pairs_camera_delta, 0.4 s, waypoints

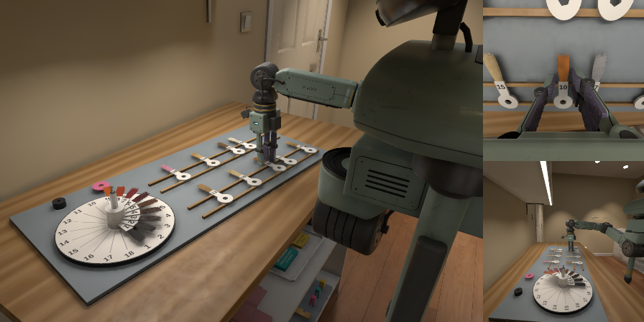R 71 -10 1093, 2 91 41, 66 -32 68, 30. Base. Camera 518, 3 -89 -45

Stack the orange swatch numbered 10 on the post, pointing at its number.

position x=-1 y=+1 z=+0 rotation rx=+0.0 ry=-0.1 rz=+0.0 grip=-12 | base forward=+0 left=+0 turn_left=+0.0
